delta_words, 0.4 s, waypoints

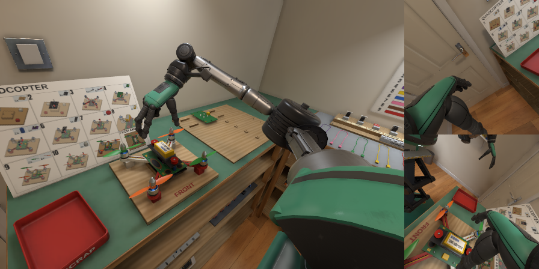R -100 262 443, 0 100 -1, -73 0 -68, 96, tips 15 -12 123, 23 106 124, 6 106 125, -10 40 68, -22 38 62. L -464 218 -37, -1 100 1, 71 1 -71, 96, tips 15 12 123, 21 -106 124, 4 -106 125, -13 -107 122, -28 -104 102. Base. Head -46 26. Camera 1304, 5 52 85, 99 -10 0

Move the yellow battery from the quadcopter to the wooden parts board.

R right 2 down 5 close 19t500513501i500484501m500487500r500500499l501501498 B500500500 E501500
